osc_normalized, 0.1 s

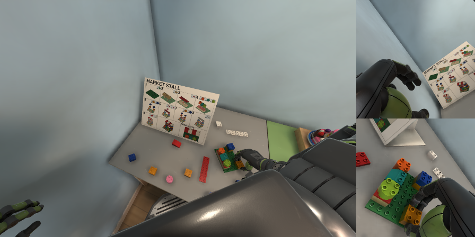R 180 -380 38, 0 2 -100, 99 -14 0, 25, tips 15 26 124, 24 66 126, 6 67 125, -10 43 56, -22 42 51. L 198 302 271, 55 -54 -64, -45 46 -77, 42, tips 15 -18 124, 24 -76 126, 6 -75 125, -10 -40 66, -21 -39 59. Base. Head -19 51. Camera 91 -25 637, 60 -21 -77, -32 -95 0

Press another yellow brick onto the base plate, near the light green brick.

[0.002, 0.001, -0.008, 0.007, -0.004, 0.000, 0.78, 0.000, 0.000, 0.000, 0.000, 0.000, 0.000, 0.000, 0.000, 0.000, 0.000, 0.000, 0.000, 0.000, 0.000, 0.000, 0.000, 0.000, 0.000, 0.000, 0.000, 0.000, 0.11, 0.000, 0.000, 0.000, 0.000, 0.000, 0.000, 0.000, 0.000, 0.000, 0.000, 0.000, 0.000, 0.000, 0.000, 0.000, 0.000, 0.000, 0.000, 0.000, 0.000]
